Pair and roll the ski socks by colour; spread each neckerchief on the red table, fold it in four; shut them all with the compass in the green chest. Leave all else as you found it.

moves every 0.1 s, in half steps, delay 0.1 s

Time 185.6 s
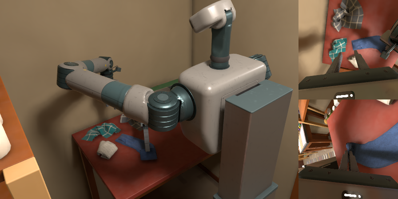C530 R482734519503575433496567574005e561672584 L433695573500600500583500444050e414606493

R501516523467500499500
R502514519476500499500
R501510513482500500510
R502504509490500500507
R501500504496500499515
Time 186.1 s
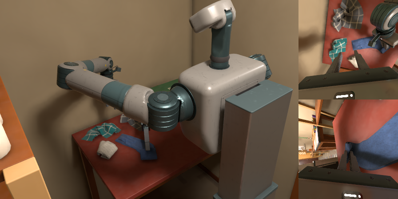C530 R482738523504560420497580559015e562678580 L433695573500600500583500444050e414606493

R501496504
R501496504
R502494511502500500500
R502494519506500501503
R501492531510500502500
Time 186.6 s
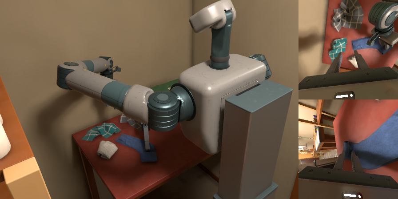C530 R481737524504559419497581559026e562678580 L433695573500600500583500444050e414606493

R500490537514500501500
R500488537518500500500
R500484529522500501506
R501478516526500502500
R503470507530500502506
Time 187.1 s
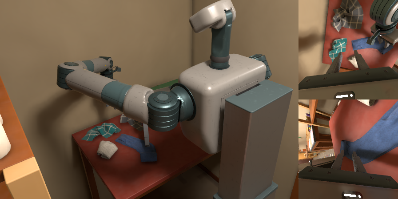C530 R481736531504567426497575567035e562673584 L433695573500600500583500444050e414606493

R502458498538500502500
R503450495542500503504
R502452490545500501500
R503462488545500501500
R501476484545500501500
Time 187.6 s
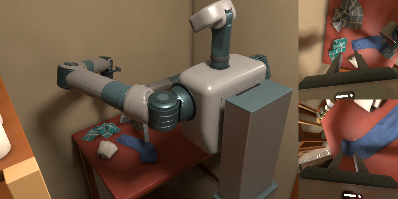C530 R481727531502586448496552586045e562662590 L433695573500600500583500444050e414606493

R502488480542500503504
R504496472542500503500
R504502464540500503500
R503502458541500501500
R504504454541500501503
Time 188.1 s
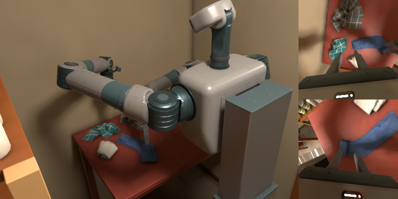C530 R481726526501597477495523597049e553653589 L433695573500600500583500444050e414606493

R504504454538500502500
R506504454534500501500e428480456
R504504462528500502500
R505502468524500501500
R504502480
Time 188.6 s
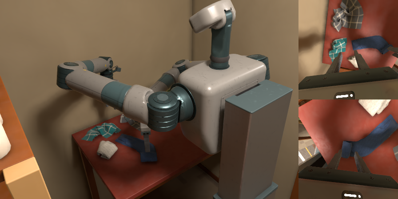C530 R482727517500600502495498600052e538648581 L433695573500600500583500444050e414606493

R504500489508500500500
hold
R502498498
hold
hold
R502508498500500500508
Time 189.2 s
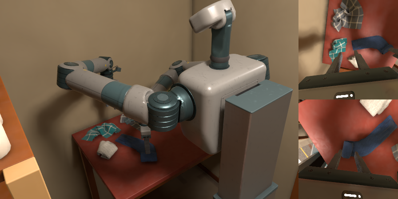C530 R482727516500600507495493600052e533648577 L433695573500600500583500444050e414606493

R502518500498500500518
R502528500
R502532500498500502504
R504536501
R504536501
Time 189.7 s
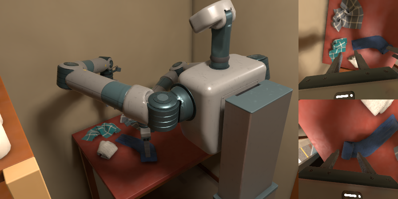C530 R482731516500600506495494600074e534650577 L433695573500600500583500444050e414606493

R502536500
R502536498498500500500
R502536498
R502534500
R502530500
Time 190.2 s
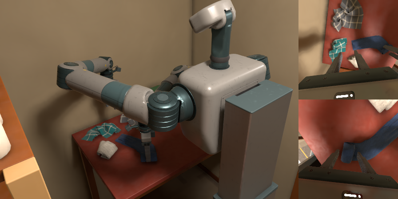C530 R482738516500600505495495600074e535655576 L433695573500600500583500444050e414606493

R502524500
R504516499
hold
hold
R502498500
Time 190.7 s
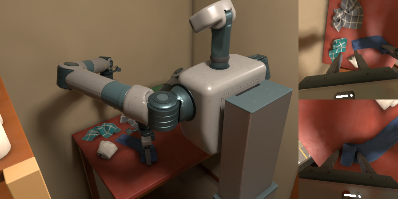C530 R482744516500600505495495600074e536658575 L433695573500600500583500444050e414606493

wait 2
R502498502500500500495
R501498506500500500490
R502498509
R502498511502500500482
R502498509
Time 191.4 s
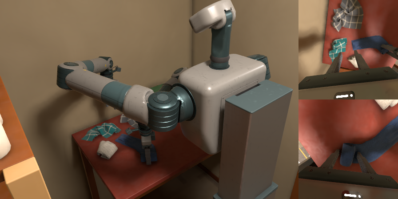C530 R482744517500600505495495600074e536658576 L433695573500600500583500444050e414606493

R502498509500500500474
R502498509
R502498509500500500492
R502498509
R503498507500500502492
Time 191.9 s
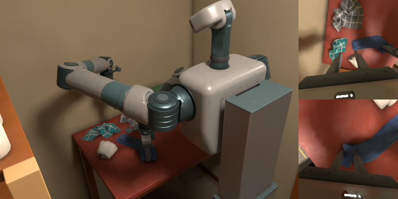C530 R482744519500600505495495600040e537657576 L433695573500600500583500444050e414606493

R503498507
R501498506500500500492
R501498506
R500498508500500500492
R502498509
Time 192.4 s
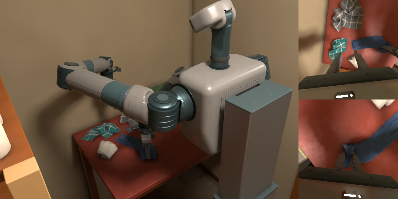C530 R482744520500600505495495600024e538657577 L433695573500600500583500444050e414606493

R502500509
hold
hold
hold
R504498501500500500492
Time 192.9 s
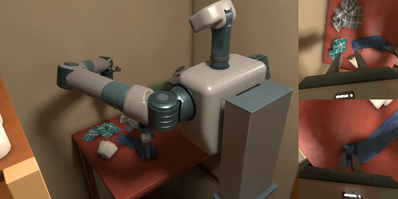C530 R481744521500600505495495600016e538657578 L433695573500600500583500444050e414606493

hold
hold
hold
R502500498502500500495
R502500498502500500495
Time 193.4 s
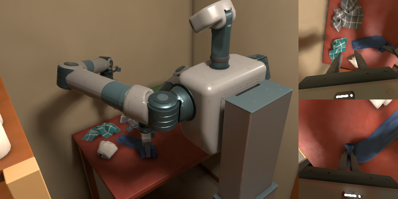C530 R482744522500600505495495600009e539657578 L433695573500600500583500444050e414606493

R502498498500500500495
R502498498500500500495
hold
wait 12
R502496500492500500500
R502492502484500501500
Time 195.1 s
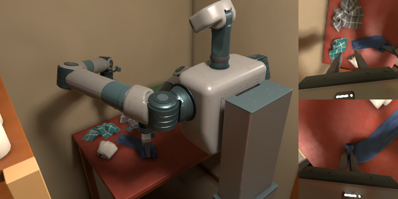C530 R482744522500600505495495600009e538657578 L433695573500600500583500444050e414606493

R501488504476500499500
R503486505471500500500
R501484504467500499500
R503486503465500501500
R503486505464500498500
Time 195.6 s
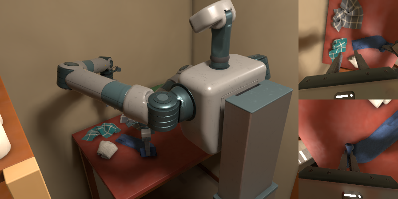C530 R481742522500599490495510599009e545658582 L433695573500600500583500444050e414606493

R501488504463500500500
R501490504461500500500
R503492507461500500500
R503494507459500499500
R502494509457500499500
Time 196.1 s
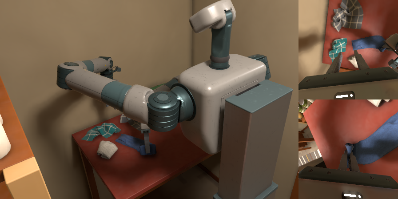C530 R481740523501593464496536593008e554662587 L433695573500600500583500444050e414606493

R502494509455500499500
R502494509453500498500
R502494509453500498500
R500496508455500499500
R502496509459500499500
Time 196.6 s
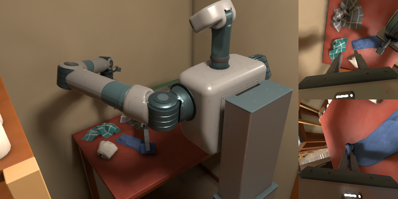C530 R481739525503578437496563578008e561669586 L433695573500600500583500444050e414606493

R500496508463500500500
R501496506467500499500
R501498504474500498500
R502498502482500498500
hold
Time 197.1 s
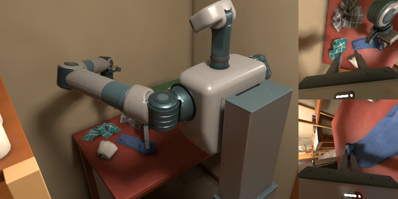C530 R481739527504559419497581559008e561676581 L433695573500600500583500444050e414606493

hold
hold
hold
R503498503498500502507
R502498509496500501510
R503498515494500501503
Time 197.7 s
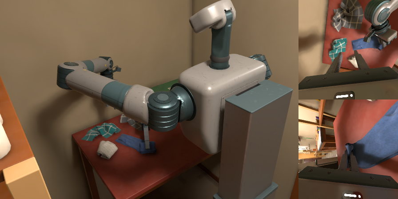C530 R481739528504556417497583556008e561677580 L433695573500600500583500444050e414606493

R503498515496500499504
R501496513
R502494511502500500508
R500490508504500501500
R502488511506500499500
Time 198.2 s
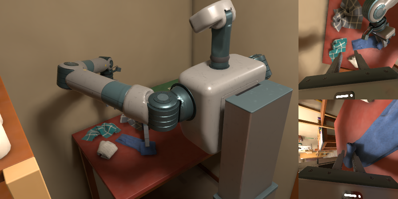C530 R481738531504553416497585553030e560677580 L433695573500600500583500444050e414606493

R503486515508500500500
R503486525510500500500
R501486535512500501500
R499486543512500501503
R500484545514500501500
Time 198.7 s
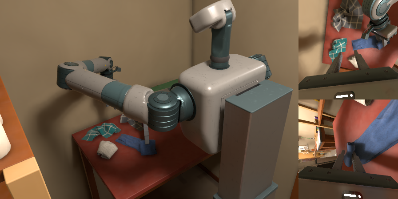C530 R481736535504558419497581558030e561674583 L433695573500600500583500444050e414606493

R500484545514500501500
R500480539518500502500
R500478527520500502505
R501470515526500502500
R503464503531500500506
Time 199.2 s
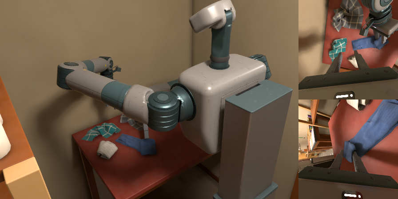C530 R481733543503566425497575566038e561668587 L433695573500600500583500444050e414606493

R504456493538500502500
R503452484545500501506
R502454482547500502500
R503462478547500502503
R502478474547498502500e464436506 L502498498
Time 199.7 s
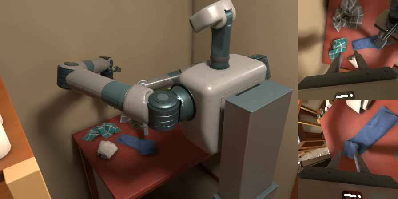C530 R481725542502585447496553585050e562656593 L433695573500600500583500444050e414606493

R502490470547498502503
R504500464547500502500
R503504458545500501500
R503506456544500503500
R503506456540500503504
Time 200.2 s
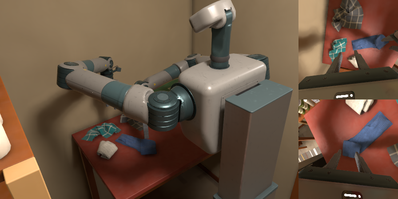C530 R481723537501597474495526597056e553645593 L433695573500600500583500444050e414606493

R505506460536500502500
R503504466530500502500
R503502476
R504500489510500500500
hold
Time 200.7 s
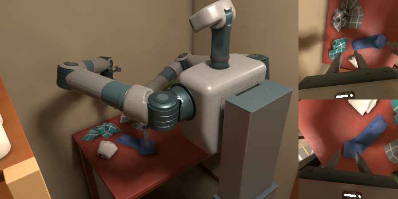C530 R481724528499600502495498600060e541641586 L433695573500600500583500444050e414606493

hold
hold
hold
R501502506498500500515
R499508516498500500537
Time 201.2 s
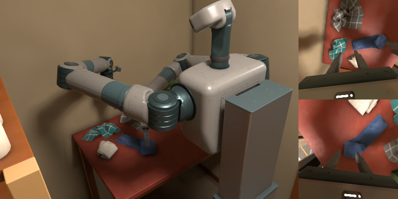C530 R481724528500600503495497600060e540641585 L433695573500600500583500444050e414606493

R498512526
R497514532496500501518
R499516534
R499518533496500501508
R499520524
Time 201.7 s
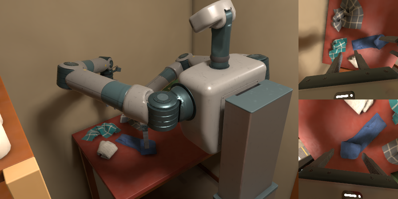C530 R480727534500600501495499600124e543642587 L433695573500600500583500444050e414606493

R500524518498500500500
R500528510
R501536504
R502542502
R502548500
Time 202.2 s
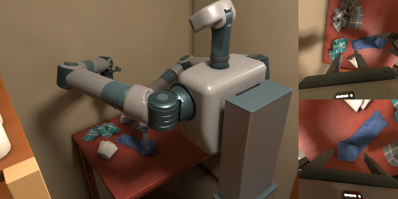C530 R480732537500600500495500600123e545645587 L433695573500600500583500444050e414606493

R502546498
R502540498
R502526498
hold
hold
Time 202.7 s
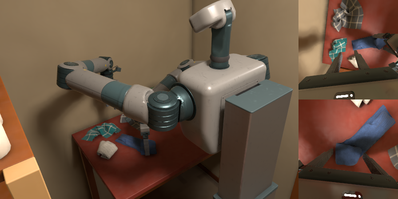C530 R480742537500600500495500600123e545651586 L433695573500600500583500444050e414606493

hold
R503498495500500502494
R503498488500500500488
R503498484
R502498482500500500489
R504498482
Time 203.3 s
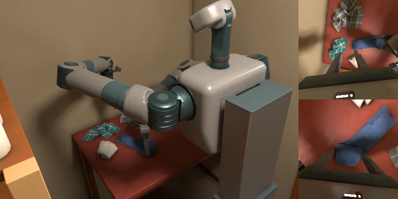C530 R480742536500600500495500600111e545651585 L433695573500600500583500444050e414606493

R503498484500500500489
R503498484
R503498484500500500489
R503498484
R503498484500500500489
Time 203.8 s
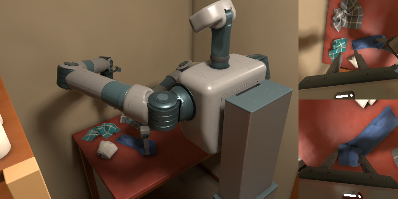C530 R480742533500600500495500600079e544652584 L433695573500600500583500444050e414606493

R503498484
R503498484500500500490
R503498484500500502488
R503498486
R502498490
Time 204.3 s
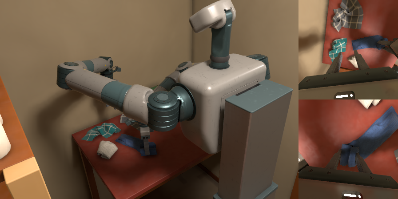C530 R480742530500600500495500600056e542653583 L433695573500600500583500444050e414606493

R503498495500500500500
hold
hold
hold
hold
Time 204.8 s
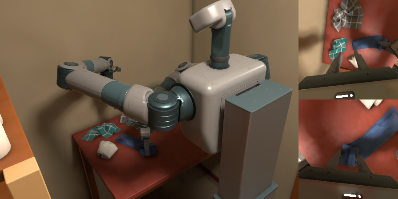C530 R480742528500600500495500600056e542653583 L433695573500600500583500444050e414606493

R502498502500500500515
R501498504500500500526
R501496506
R503494507
R503484505
R504474501e498480508
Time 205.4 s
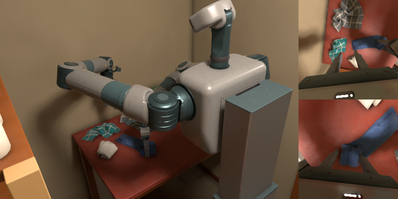C530 R480742529500600500495500600082e542653583 L433695573500600500583500444050e414606493

R502456498
R502442498
R502432498
R502430498
R502434498
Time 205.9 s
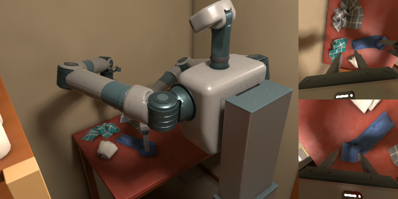C530 R480732529500600500495500600082e542647585 L433695573500600500583500444050e414606493

R502444498
R504464501
hold
R502494500
hold
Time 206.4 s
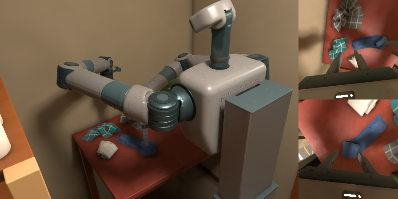C530 R480723529500600500495500600082e541641586 L433695573500600500583500444050e414606493

hold
R511494504500492502500
R520490511500484502497
R529486518500476502500
R533486519500470502500
R534486522500468502500
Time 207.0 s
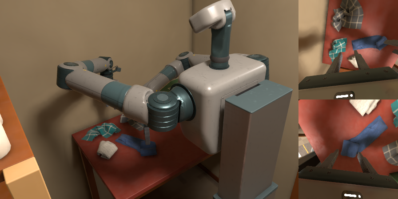C530 R482722531499600500488500599079e544640588 L433695573500600500583500444050e414606493

R536484522499466504497
R537482526499464504500
R541482527499462504500
R543480530499460504500
R545480528499458504495
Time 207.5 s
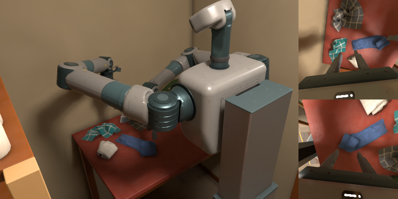C530 R489719536497600499464500593076e552636594 L433695573500600500583500444050e414606493

R547480531497456503500 L505498495500502500500
R547480531498456502500e555470528 L510500492502504500500
R548480533498456502500 L517504485502508500500
R549478531498454502496 L525508479502512500500
R549478531497454503500 L533514470500516502500e497502495
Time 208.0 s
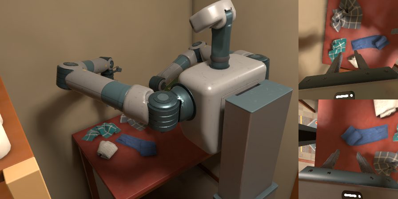C530 R498715543495600496437500578071e563631600 L434695572500600500582500442050e414606492

R548478533497452503497 L539518461500520502500e495500493
R550478533495454503500 L547520455500524502500
R548478533496454501500 L551522452502528500500
R548478533496454501500 L557526447502530500500
R549480531498452502496 L560528441502532500503
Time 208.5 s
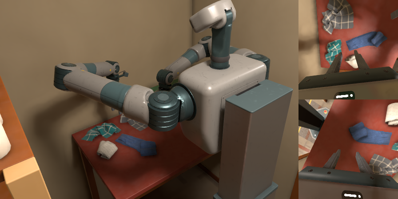C530 R508711550495600492415500553064e577625605 L442699565498600501572502431050e412606489

R548480533498454502500 L565532438502534500500
R546480533496454501500 L567532437502534500500
R547478531496456501500 L569536435500536500500e497516497
R545480528496456501496 L570536433500536500500e498514500
R543480528496458499500 L570540433502536502500e503516507
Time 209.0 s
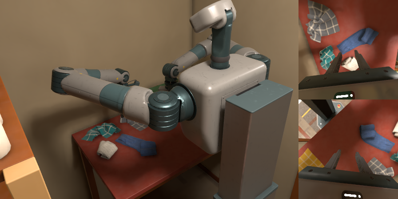C530 R517707557497599488403500522060e590622608 L455706553498600503554504416053e410608486

R541482527496460499500e540480503 L570540433502536500500
R537482526498462500500 L567540435502536500500
R538482525498464500497 L563540436502534500500
R536484522498466500500 L560540439502532500500
R534484522496468499500 L557542443502530500500
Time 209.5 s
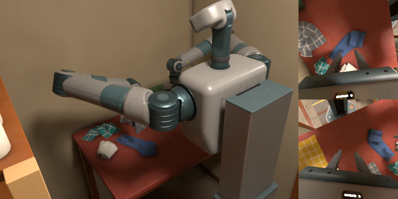C530 R525704562500599485400499496052e600618608 L467714541498600505533505406053e410612487

R530486521496472499500 L554540448502528500500
R527488518498474498497 L549540453502526500500
R523490515498476498500 L541538460502522500500
R520490511498480498500 L532538466502518498500e508532510
R513492507500486500500 L524536474502512498500
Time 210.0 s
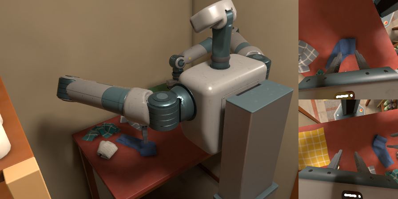C530 R532701567504599483404500473050e606616608 L479723530498600507511507401053e412620490

R507494504500494500500 L516534481504508499500
L511534488
L506534493
L503536497502500500500
L500538498502500500500
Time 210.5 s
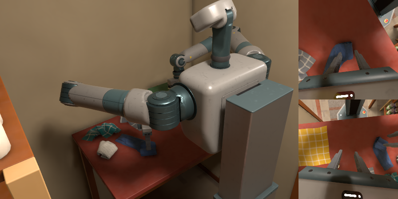C530 R533700568505598483405500468050e607616608 L483731526499600509505509401053e413627491

L500538498504500501500
L500536498
L501534496504500501500e502526498
L500532498
L501528496
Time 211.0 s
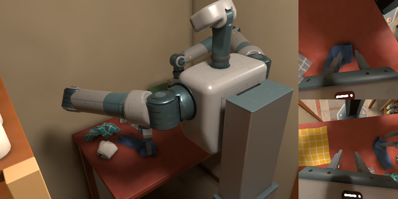C530 R533700568505598483405500468050e607616608 L483738526499599510505510401053e414633491

L500522498502500500500
hold
L500506498
hold
hold
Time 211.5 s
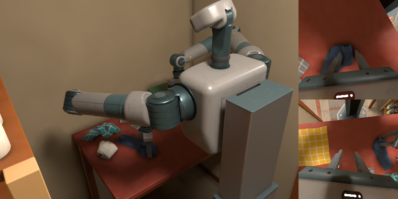C530 R533700568505598483405500468050e607616608 L483743526499599512505512401053e414637491

hold
hold
hold
hold
R499498496
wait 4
L500500500500500500497
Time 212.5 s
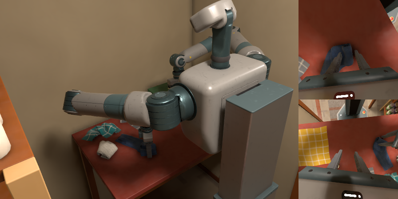C530 R533700568505598483405500468050e607616608 L483743526499599512505512401053e414637490

L499500504500500500493
L500500508
L500500510500500500495
L500500510
L500500508498500500494
